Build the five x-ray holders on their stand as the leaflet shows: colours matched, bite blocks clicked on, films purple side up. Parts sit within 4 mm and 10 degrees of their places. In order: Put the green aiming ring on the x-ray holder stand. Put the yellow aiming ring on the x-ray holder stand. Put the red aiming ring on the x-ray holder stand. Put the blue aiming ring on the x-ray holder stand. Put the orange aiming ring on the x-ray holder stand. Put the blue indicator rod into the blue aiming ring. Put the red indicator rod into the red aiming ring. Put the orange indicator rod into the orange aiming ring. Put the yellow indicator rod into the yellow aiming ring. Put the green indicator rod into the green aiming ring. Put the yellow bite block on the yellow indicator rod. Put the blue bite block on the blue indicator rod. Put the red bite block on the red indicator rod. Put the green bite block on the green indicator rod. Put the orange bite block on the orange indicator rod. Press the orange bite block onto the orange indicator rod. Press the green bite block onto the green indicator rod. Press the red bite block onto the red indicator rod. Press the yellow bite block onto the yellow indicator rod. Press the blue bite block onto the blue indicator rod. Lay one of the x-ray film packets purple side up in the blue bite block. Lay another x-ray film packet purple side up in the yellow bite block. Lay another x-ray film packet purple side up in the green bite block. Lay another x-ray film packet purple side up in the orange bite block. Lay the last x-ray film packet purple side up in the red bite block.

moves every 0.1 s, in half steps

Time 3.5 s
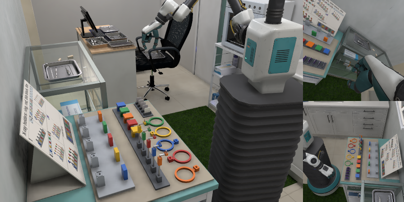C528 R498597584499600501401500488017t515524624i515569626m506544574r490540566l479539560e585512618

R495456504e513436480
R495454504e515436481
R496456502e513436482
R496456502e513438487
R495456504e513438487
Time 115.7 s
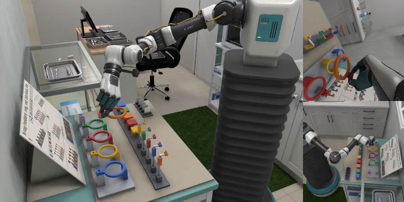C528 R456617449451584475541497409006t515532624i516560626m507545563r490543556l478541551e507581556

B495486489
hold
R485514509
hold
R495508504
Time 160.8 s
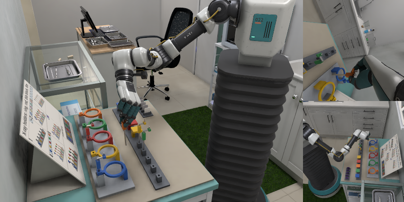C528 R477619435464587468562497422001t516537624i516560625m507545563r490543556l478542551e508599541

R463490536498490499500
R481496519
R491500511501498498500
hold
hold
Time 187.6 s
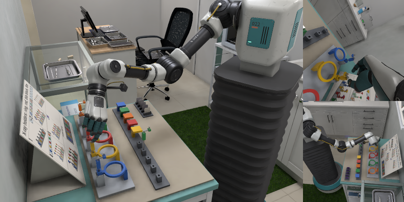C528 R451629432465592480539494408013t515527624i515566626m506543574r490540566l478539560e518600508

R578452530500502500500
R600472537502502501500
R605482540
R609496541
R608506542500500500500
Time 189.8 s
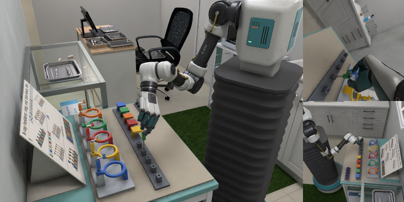C528 R494638448463591481538496408013t515527624i515566626m506543574r490540566l478539560e548626533

R498524503
hold
hold
R500500504t500505500i501493500
hold
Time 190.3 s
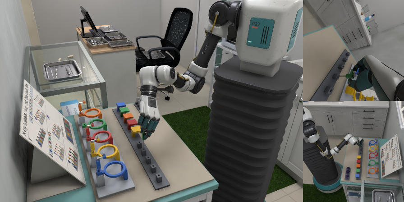C528 R494641448462591481538496407011t515529624i515565626m506543574r490540566l478539560e549626534

Rt500505500i501493499
Rt500504500i500493500
Rt500504500
Rt500502499i500498499
Rt501507498i501494497m500500498r500500499l501500499
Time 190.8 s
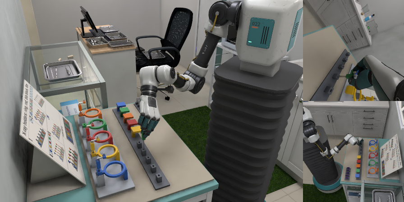C528 R494641448462591481538496407003t515533625i516558626m506543574r490540566l478539560e549626534

Rt501511496i502490495m501500497r500500497l501500497
Rt501512496i502489495
Rt501512496i502488496m500500497r500500497l501500497
Rm500500497r500500497l501501497
R496498502499500497500m500500497
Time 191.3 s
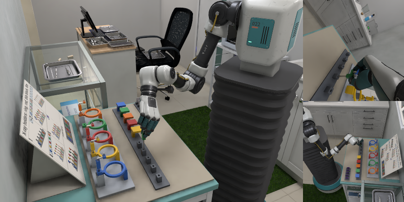C528 R494641448462591481538496407001t515534624i516557625m506544570r490540561l479539556e549626534

R494498501500500496500m500500497r500500497l500500498
R492498502502500494500m500500497l500500498
R494500501503500495500m500500497r500501497l500500498
R494500501503500495500
R494498501502500494500m500500497l500501499
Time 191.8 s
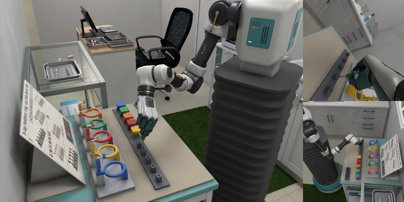C528 R493640447467593483538496407002t515534624i516557625m507544565r490541557l479540552e546625532

R496490502
R498482503m500501498r500501499l500501499
R500472504
R498464503
R498462503r499501499l500501499
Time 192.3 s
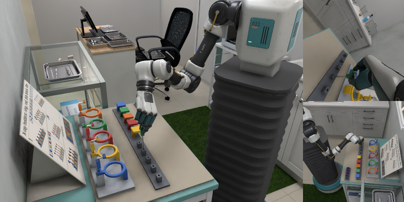C528 R492634447468593483538496407002t515534624i516557625m507545563r490542556l478541551e543624532

R500466504
R500480504
hold
hold
R485494509
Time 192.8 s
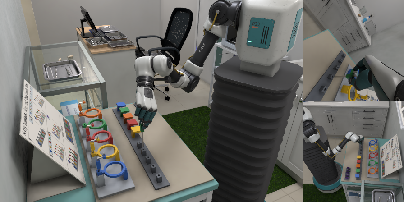C528 R492631448468593483538496407002t515534624i516557625m507545563r490542556l478542551e541623531

R468488517
R440480531
R424474542500500500500
R409468547
R404470551
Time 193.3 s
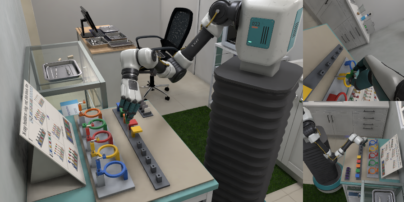C528 R478626454468593483538496407002t515534624i516557625m507545563r490542556l478542551e526614541

R400470550
R399474552
R399476552
R398482554
R398488554
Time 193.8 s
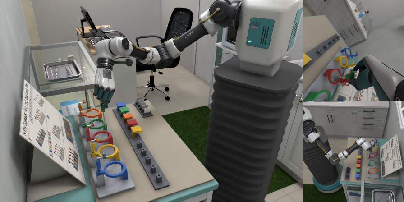C528 R453620466468593483538496407002t515534624i516557625m507545563r490542556l478542551e512599548

R399494552
R405502549
R413510544501500503500
R435516535
R456514524
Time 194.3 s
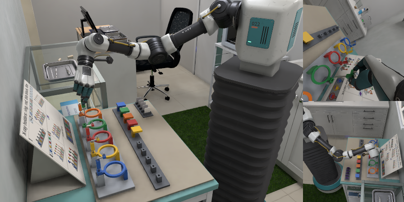C528 R431621477468593483538496408002t515534624i516557625m507545563r490542556l478542551e505590540

R477508514
hold
hold
hold
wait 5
R498508503
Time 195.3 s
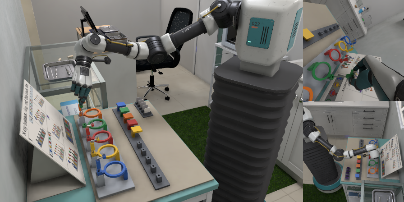C528 R429622477467593483538497407002t515534624i516557625m507545563r490542556l478542551e504589538

R498516503497502501500
R498520503
R500520504
R500518504
R501518503
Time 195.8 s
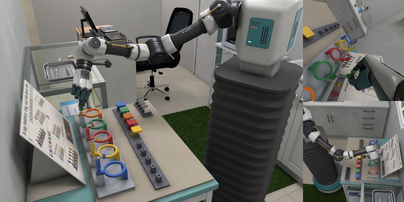C528 R428626478467593482537496407002t515534624i516557625m507545563r490542556l478542551e505590539

R499512502
hold
hold
hold
R500510504
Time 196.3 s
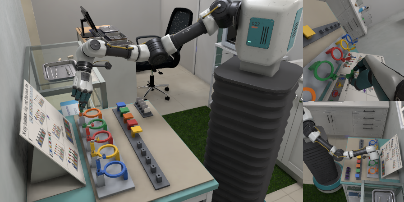C528 R428627477467593482537496407002t515534624i516557625m507545563r490542556l478542551e505590538

R500524504
R501542503
R499550502
R501552503
R501546503
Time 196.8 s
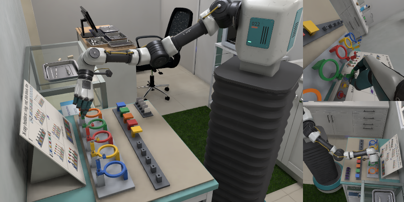C528 R429637477467593482537495407002t515534624i516557625m507545563r490542556l478542551e506592536

R500530504
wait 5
Rt501508498i502490497
Rt500503499i500497499
Rt500499500i500501500
Rt500497500i499503500
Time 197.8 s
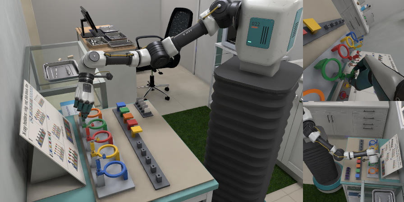C528 R429640478467593482537496407004t515533624i516558626m507545563r490542556l478542551e506593536

Rt500495500i499505500
R499502502t500494500i499508499m500498503r500500503l500498504
Rt500497500m500497505r500499503l500499503
Ri500503500m500499507r500498507l501498506
Rr500500504l501500503
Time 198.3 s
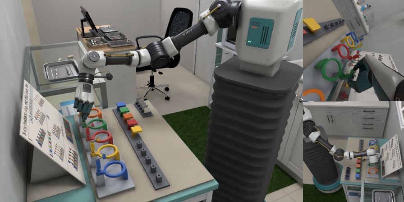C528 R428640477467593482537496407012t515527624i515566625m507542568r490541560l478540555e506593535

Rm500500503r500500503l500500503
Rm500500502r500500502l500500502
Rm500500502r500500502
Rm500500502r500500502
Rr500500502l501500501
R500492504m499501502
R498474503r500499501
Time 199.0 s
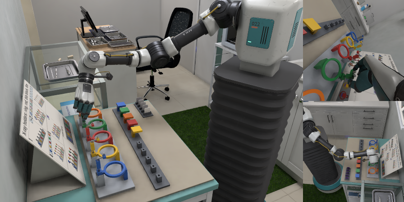C528 R429640477467593482537496407012t515527624i515566625m507542573r490541565l479540559e506593536

R504452505499498502500t500489500i499511500
R517432506498494503500
R547434508498488506500i500508500
R580452508496480510500
R604488497494474510500i500501500
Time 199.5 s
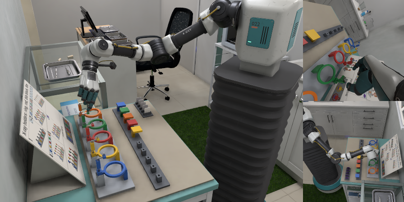C528 R437626478464591479544497410028t515517624i515576626m506543574r490540566l479540559e508593549

R609522484494470510500
R595548470494470510500
R573564463495472508500
R550564466495476508500
R532552473496482507500
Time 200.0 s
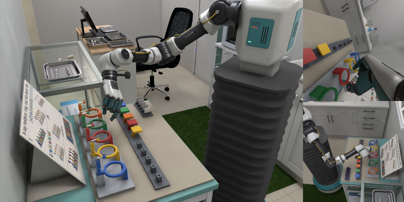C528 R456634471463587468562498422029t515516624i515577625m506543574r490540566l479540559e516600558

R517532487498490503500
R507516497
hold
hold
hold
B501502496
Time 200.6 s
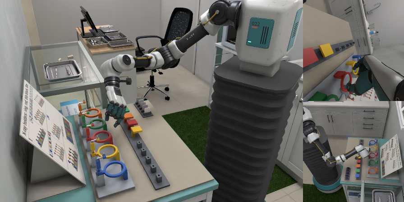C528 R460640468463586464567498426029t515516624i515577625m506543574r490540566l479540559e517603555

R501500503 B502506483
B505512466
B508518449
B510523437
B511525432
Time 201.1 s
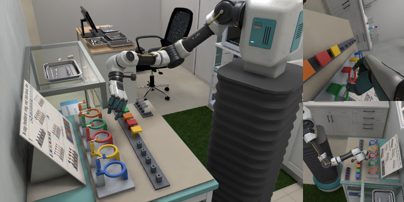C528 R459640484458585469557498418029t515516624i515577625m506543574r490540566l479540559e528604560

B511526432
B510523439
B509520449
B506514465
B503508482
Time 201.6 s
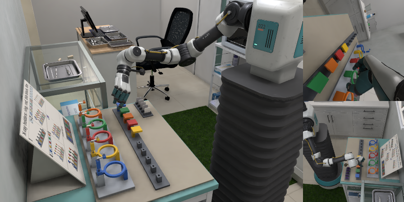C528 R461641504453586478540498408029t515516624i515577625m506543574r490540566l479540559e545604567

hold
hold
hold
hold
hold
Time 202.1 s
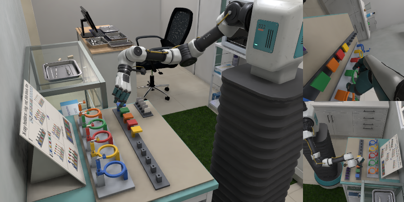C528 R461641506453586479538498407029t515516624i515577625m506543574r490540566l479540559e546604567

hold
hold
hold
hold
R510500488
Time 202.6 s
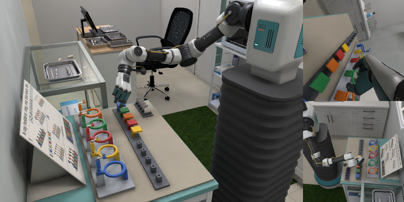C528 R461641505453586479538498407029t515516624i515577625m506543574r490540566l479540559e546604567

R520504472
R537510450
R548516436
R556520422
R559520419
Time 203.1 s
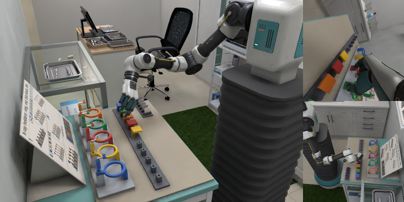C528 R470644494453586479538498407029t515516624i515577625m506543574r490540566l479540559e551612560

R559520419
R552518429
R540514445501500503500
R528508463
R515502481
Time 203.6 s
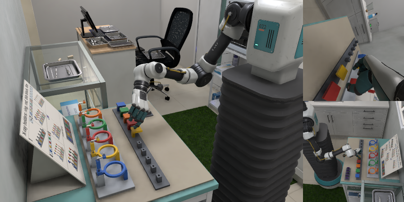C528 R481649478452585479538499407029t515516624i515577625m506543574r490540566l479540559e561622545

R507500493
hold
hold
hold
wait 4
R502494497
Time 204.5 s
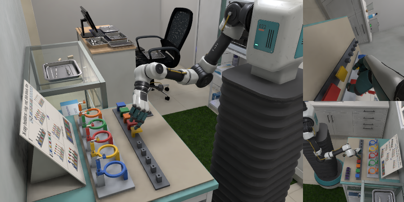C528 R481649478452585479538499407029t515516624i515577625m506543574r490540566l479540559e562623544

hold
hold
hold
R504512498499498502500
R504528500495498504500
R504538500
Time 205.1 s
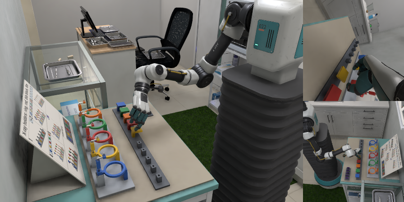C528 R482651477451584477539498408029t515516624i515577625m506543574r490540566l479540559e563623544

R503534502
R504520498
R503508499
hold
Rt500505500i500495500
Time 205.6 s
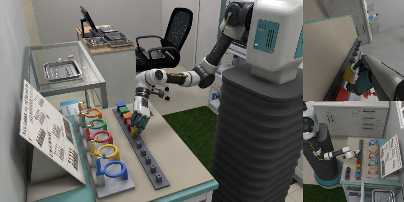C528 R482656477451584477539497408029t515516624i515577625m506543574r490540566l479540559e564624544

hold
Rt500505500i500495500
Rt500499500i500494500
Ri500494500
Rt501500500i500499500
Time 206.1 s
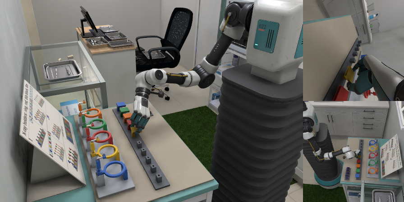C528 R482656478451584477539497408023t514519624i515570626m506543574r490540566l479540559e564624545

Rt501508499i500496499m500500499r500500499
Rt501514498i501491498m500500497r500500497l500500498
Rt501516497i502487496
Rm500500497r500500497l501500497
Rt501515497i501486496m500500497r500500497
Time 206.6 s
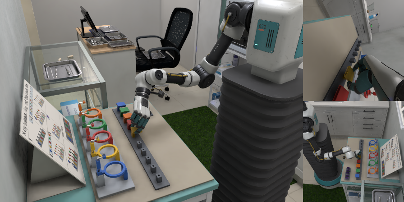C528 R482656478451584477539497408020t515521624i516569625m506543571r490540563l479540557e564624545

R500496496502500497500i501486497m500500497l501501498
R499496497503500495500m500500497r500500497l500500498
R498494496504500493500m500500497l500500498
R498496496505500492500t501516497m500500497r500501497l500500498
R498494496504500490500
